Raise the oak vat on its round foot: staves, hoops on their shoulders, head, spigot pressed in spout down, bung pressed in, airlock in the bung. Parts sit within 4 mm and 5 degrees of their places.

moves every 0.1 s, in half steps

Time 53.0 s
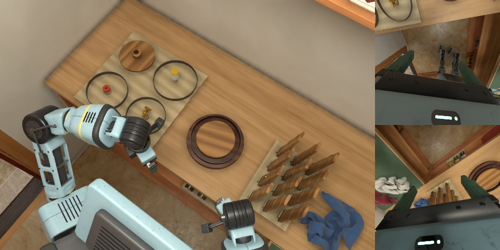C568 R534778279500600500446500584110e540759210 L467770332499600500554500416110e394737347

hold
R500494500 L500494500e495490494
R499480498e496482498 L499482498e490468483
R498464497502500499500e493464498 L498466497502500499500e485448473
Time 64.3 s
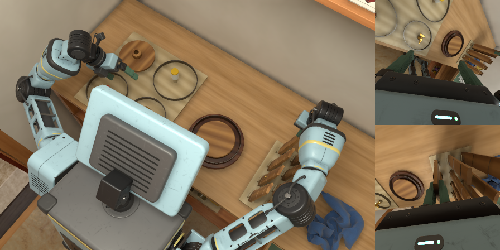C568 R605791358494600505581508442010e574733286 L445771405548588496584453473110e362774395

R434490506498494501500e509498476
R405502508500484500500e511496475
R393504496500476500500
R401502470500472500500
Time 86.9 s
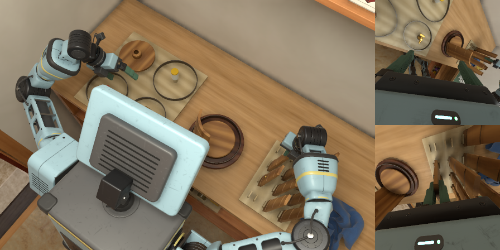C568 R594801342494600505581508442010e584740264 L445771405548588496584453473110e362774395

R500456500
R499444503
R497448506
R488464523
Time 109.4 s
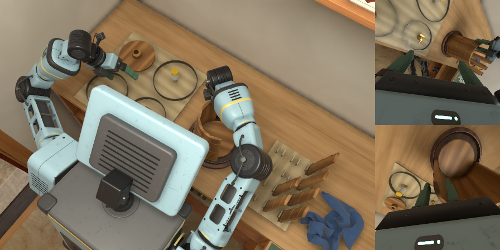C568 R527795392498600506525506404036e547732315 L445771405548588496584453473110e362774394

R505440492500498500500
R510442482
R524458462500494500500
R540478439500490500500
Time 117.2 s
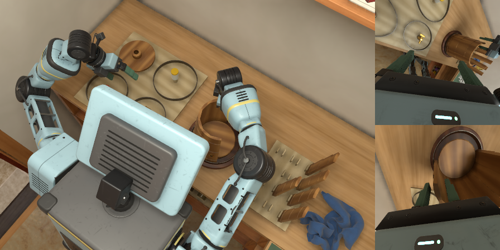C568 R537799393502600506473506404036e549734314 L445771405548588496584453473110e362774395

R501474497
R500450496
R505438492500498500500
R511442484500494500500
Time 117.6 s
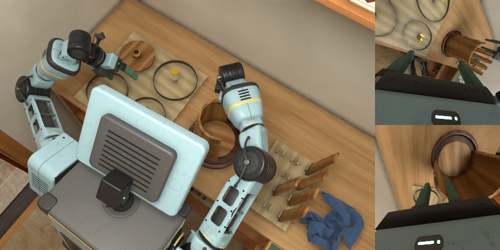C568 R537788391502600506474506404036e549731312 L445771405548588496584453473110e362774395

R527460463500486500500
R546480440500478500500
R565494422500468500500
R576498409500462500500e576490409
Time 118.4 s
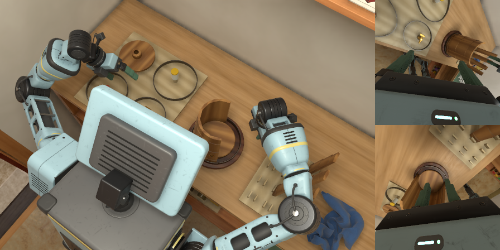C568 R566784356498600507530507405036e574727278 L445771405548588496584453473110e362774394

R579498402500448500500
R578504400500448500500
R580498399500450500500
R580500399498452501500
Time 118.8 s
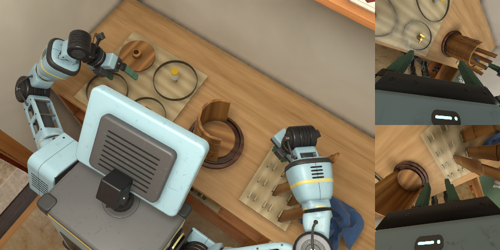C568 R583784334496600507563508423036e583733256 L445771405548588496584453473110e362773394

R579500402498456501500
R573502408500462500500e506524424
R556516430500472500500
R536532455500482500500
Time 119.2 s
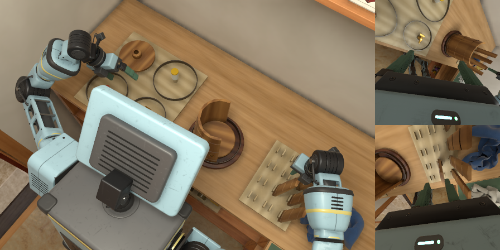C568 R597786317494600506580508441036e585739239 L445771405548588496584453473110e362774394

R516548479
R502558496497498499500
R497562502
R495554503500500500500
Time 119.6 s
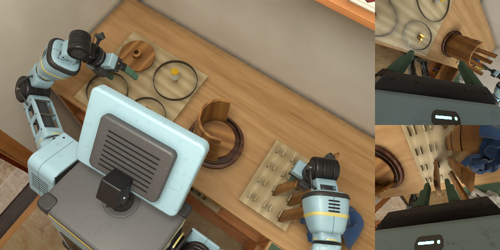C568 R598799316494600504581507442036e586744237 L445771405548588496584453473110e362774395

R497532502
hold
R500500500
hold
R500500500500500500464
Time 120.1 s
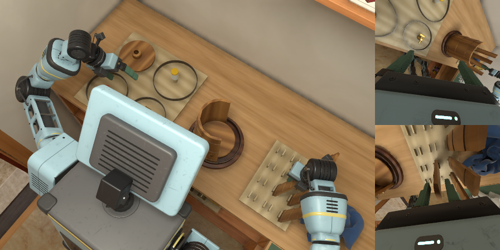C568 R598801316494600505581508442036e586746237 L445771405548588496584453473110e362774395

hold
hold
hold
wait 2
R500496500
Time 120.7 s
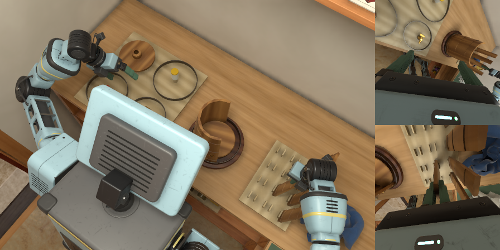C568 R598801316494600505581508442010e586746237 L445771405548588496584453473110e362774395

R500478500
R500458500
R500448500
R498448504
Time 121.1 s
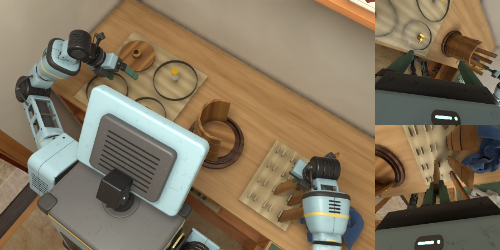C568 R598794316494600505581508442010e585744237 L445771405548588496584453473110e362774395

R489462521e497476523
R475478540500502500500e497474534
R456492563500522500500e498476555
R441498584500542500500e494472569
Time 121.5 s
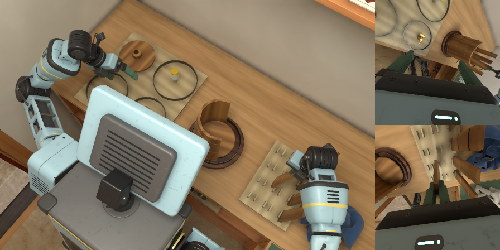C568 R592789324494600505577508437010e585739245 L445771405548588496584453473110e362774395

R437500586500558500500
R440504580500566500500
R443502573500570500500
R446500569500570500500
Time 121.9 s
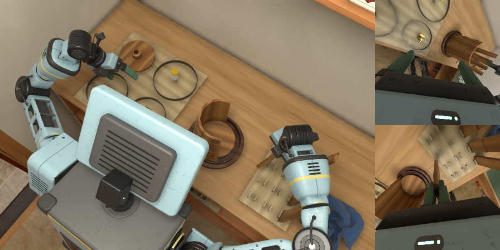C568 R579789341497600507541507409010e582733260 L445771405548588496584453473110e362773394

R449502567500570500500e474470569
R449502567500570500500
R450500569500572500500
R451500571500572500500
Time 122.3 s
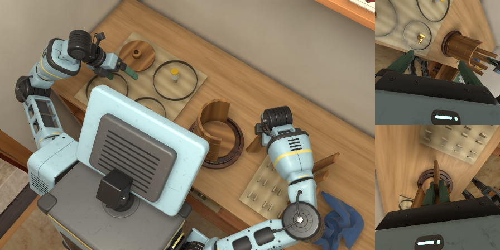C568 R569789354500600507496507400010e576728276 L445771405548588496584453473110e362774395

R449502574500570500500
R446502578500570500500
R442502583500570500500
R440502587501566502500
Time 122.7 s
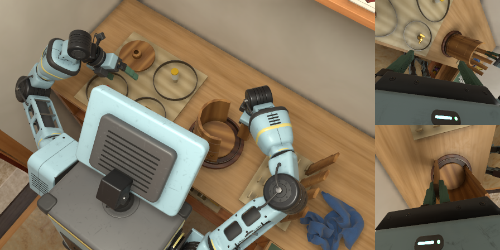C568 R556790373503600505441506420010e565726294 L445771405548588496584453473110e362774395

R444502578501546502500
R457504560500522500500
R475502533502508499500
hold
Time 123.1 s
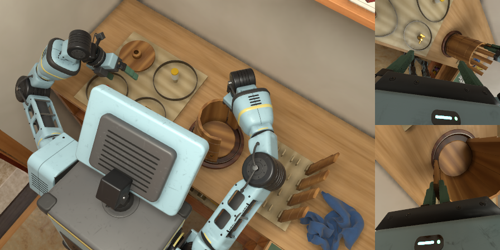C568 R547791386504600504424506435010e554728307 L445771405548588496584453473110e362774395

hold
hold
R498506504498494501500
R497514506498490501500
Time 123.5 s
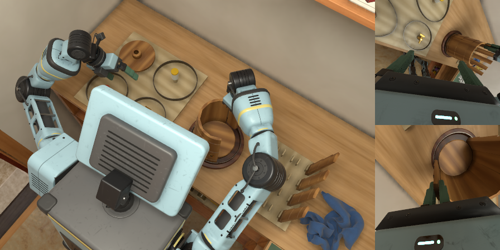C568 R547791386504600505425506434010e554729307 L445771405548588496584453473110e362773394

R497524506500492500500
R499528503500496500500
R498526501500496500500
R498518501
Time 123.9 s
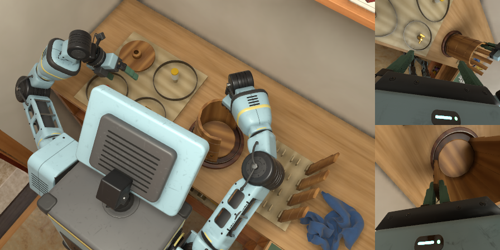C568 R546797387503600505428506431010e554732309 L445771405548588496584453473110e362774394

R498512501
R500508500
hold
R500500500
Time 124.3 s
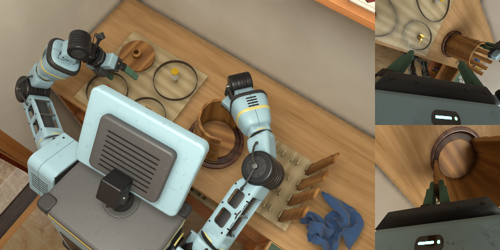C568 R546798387503600505429506430010e554732309 L445771405548588496584453473110e362773394

hold
hold
R500500500500500500526
hold
hold
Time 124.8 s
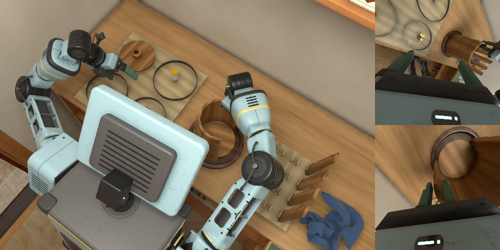C568 R546798387504600505429506430032e554732309 L445771405548588496584453473110e362774394

hold
hold
hold
R500486500
R499462498
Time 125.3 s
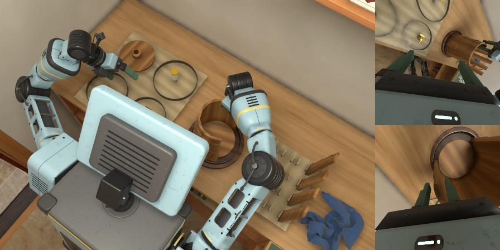C568 R546797387503600505428506430036e554732309 L445771405548588496584453473110e362774394

R500442496500498500500
R506438490500494500500e495468487
R523450477500484500500
R548472460500474500500
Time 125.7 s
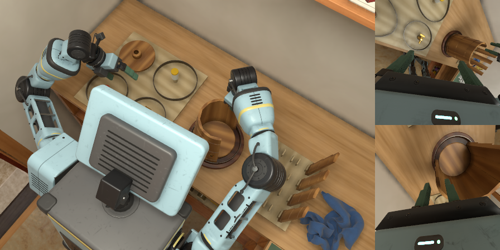C568 R548785385503600505433506426036e555726305 L445771405548588496584453473110e362774394

R574490440500462500500
R590498424500450500500
R597498417500440500500
R599498416500434500500
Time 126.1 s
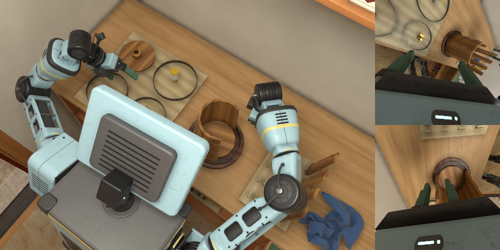C568 R566784370502600506463507407036e569726289 L445771405548588496584453473110e362774394

R599500416500430500500
R599502416500426500500
R601502415502426499500e539522424
R601500415502426499500
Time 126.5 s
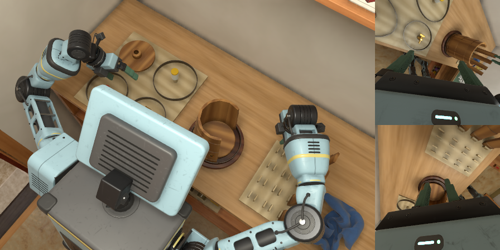C568 R588784352498600507515508401036e579732271 L445771405548588496584453473110e362774394

R599500416502428499500
R597502417499430498500
R600500418499434498500
R600500418500440500500
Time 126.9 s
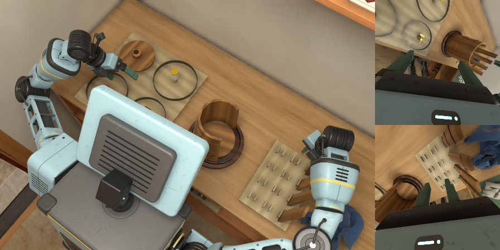C568 R607784336496600507558508419036e584737258 L445771405548588496584453473110e362773394

R586508426500452500500
R562522447500464500500
R535538472499478498500e504512491
R513556490
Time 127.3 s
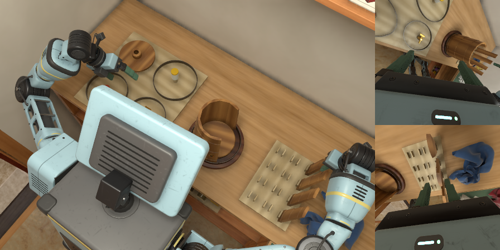C568 R624789321494600505581508442036e586742254 L445771405548588496584453473110e362773394

R500562500
R497562502500500500500
R497546502
hold
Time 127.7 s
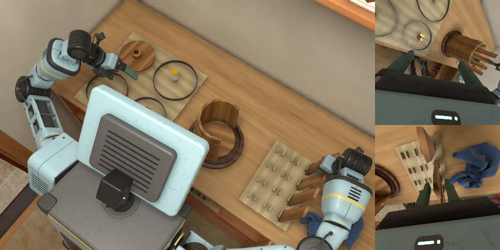C568 R623801322494600505582508443036e587746253 L445771405548588496584453473110e362774395

hold
R500498500
hold
R500502500500500500464
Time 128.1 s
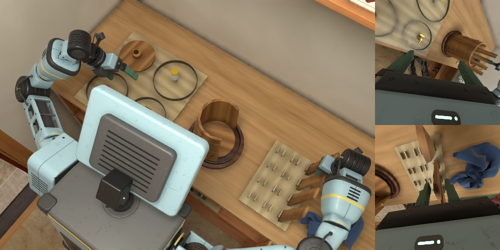C568 R623801322494600505582508443036e587746253 L445771405548588496584453473110e362774394

hold
R500500500
hold
hold
hold
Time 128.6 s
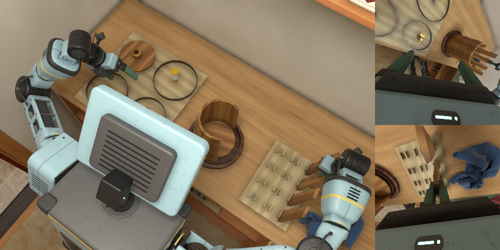C568 R623801322494600505582508443010e587746253 L445771405548588496584453473110e362774394

R500486500
R500464500
R498448501
R496444500
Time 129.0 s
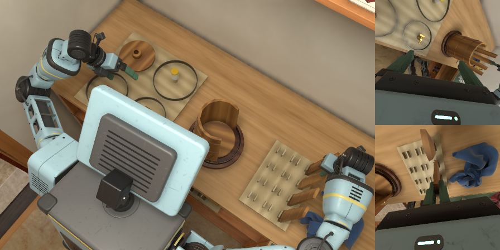C568 R623795322494600505582508443010e586744253 L445771405548588496584453473110e362774394

R484454505
R464474514
R441490526500484500500
R423498534500458500500e497488506
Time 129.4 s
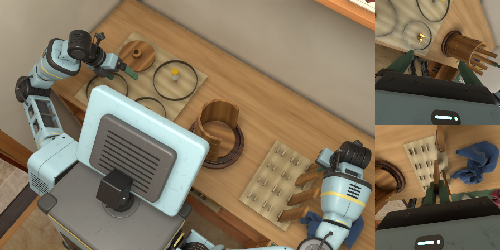C568 R616789324494600504584507446010e586741253 L445771405548588496584453473110e362774394

R416500538500440500500e496486516
R420500538500432500500
R428502536500428500500
R433502533500426500500
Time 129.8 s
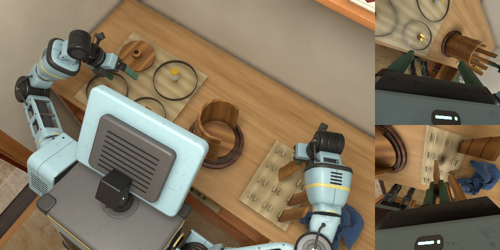C568 R599789332494600501600506493010e585739257 L445771405548588496584453473110e362773394

R437500530500426500500
R438500529500428500500
R438500529500428500500e493492532
R437500528500426500500e492490533
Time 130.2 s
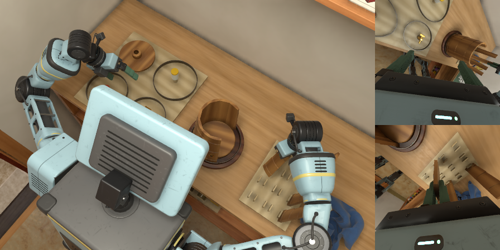C568 R585789339495600498589506546010e584739263 L445771405548588496584453473110e362773394

R436500526500426500500e492494533
R435496527500428500500e490494534
R434502525500428500500e491500536
R434502525500428500500e489498537
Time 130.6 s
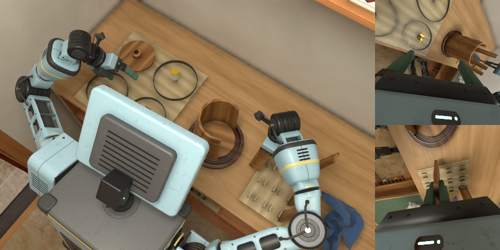C568 R571789345498600495551505586010e582738270 L445771405548588496584453473110e362774394

R434500525500428500500e487498538
R429500526500428500500e485498541
R422500525501428502500e482494543
R416502527501428502500
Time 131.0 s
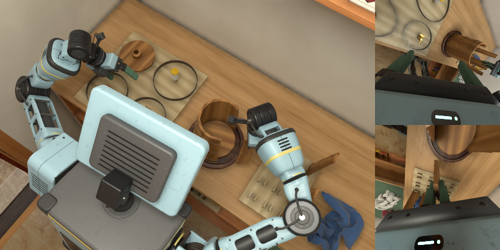C568 R558789349501600495506505600010e578737279 L445771405548588496584453473110e362773394

R417504524500438500500
R422504521500460500500
R443504513500480500500
R474502506
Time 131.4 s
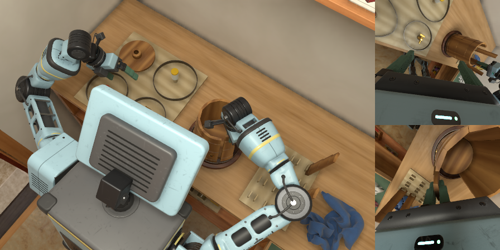C568 R539790354503600496467505594010e574737288 L445771405548588496584453473110e362774395

R496500500
hold
hold
hold
